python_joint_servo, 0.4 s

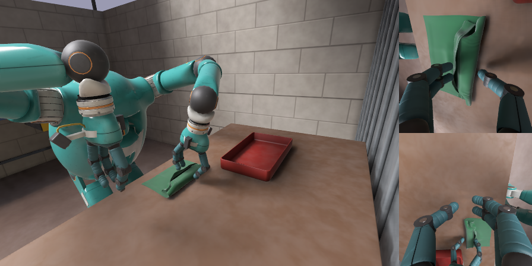R joints 132 83 -88 105 -71 90 50, 504 -257 129, 0 0 -100, -100 0 0, 24, tips 0 -22 146, 12 20 147, -12 20 147. L joints 134 32 -100 70 -52 84 60, 502 -20 38, -30 0 -95, 95 3 -30, 46, tips 0 32 145, 12 -31 146, -12 -31 146. Torso joints 343. Base. Camera 879 -434 358, -58 74 -34, 80 60 -5
right.servo_j([2.300, 1.440, -1.529, 1.833, -1.243, 1.578, 0.880])
right.gripper.move(0.024)
right.move_thumb(0.000, -0.022, 0.146)
right.move_index(0.012, 0.020, 0.147)
right.move_middle(-0.012, 0.020, 0.147)
left.servo_j([2.331, 0.563, -1.753, 1.230, -0.904, 1.473, 1.050])
left.gripper.move(0.046)
left.move_thumb(0.000, 0.032, 0.145)
left.move_index(0.012, -0.031, 0.146)
left.move_middle(-0.012, -0.031, 0.146)
torso.move(0.343)
base.move(0.000, 0.000, 0.000)

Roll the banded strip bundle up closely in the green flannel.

right.servo_j([2.300, 1.438, -1.529, 1.833, -1.243, 1.578, 0.882])
right.gripper.move(0.025)
right.move_index(0.012, 0.021, 0.147)
left.servo_j([2.328, 0.565, -1.752, 1.234, -0.905, 1.469, 1.047])
left.gripper.move(0.044)
left.move_thumb(0.000, 0.030, 0.145)
left.move_index(0.012, -0.028, 0.146)
left.move_middle(-0.012, -0.028, 0.147)
